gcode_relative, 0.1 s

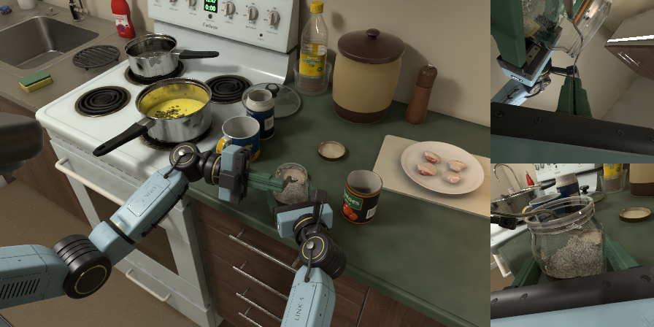R 656 -29 42, 68 72 -15, 73 -69 0, 85. L 583 -42 129, 20 -98 1, 36 9 93, 1. Camera 98 -324 700, 59 44 -67, 56 -83 -5

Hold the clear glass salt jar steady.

T1 G91 G1 X0.0 Y0.0 Z0.0 A0.0 B0.0 C0.0 S68.4
T2 G91 G1 X-2.4 Y-0.8 Z-2.1 A0.5 B-2.5 C0.0 S0.0
